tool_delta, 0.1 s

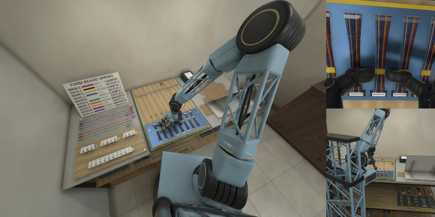R 80 803 431, -2 100 -4, -92 -4 -38, 21, tips 0 -25 157, 30 117 164, 0 20 160, -30 116 165. Base. Head 7 54. Camera 828, 0 81 59, 100 0 0

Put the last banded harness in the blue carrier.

R500500500500500500511t500493501i500505496m500504500r500504497
